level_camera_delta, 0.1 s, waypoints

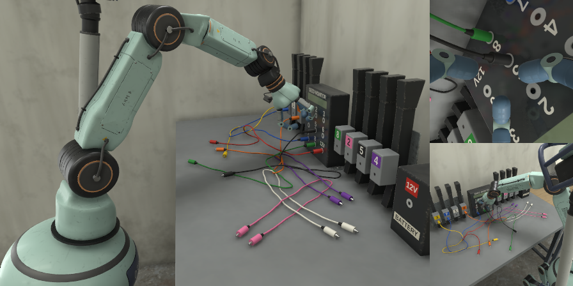R 274 320 1063, 59 81 5, 80 -59 8, 38, tips 0 -31 133, 22 13 133, -21 12 132. Base. Camera 447, -2 33 94, 100 6 0

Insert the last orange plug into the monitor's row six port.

R498494500499500501494t500507499i500500500m500500500 B500499500
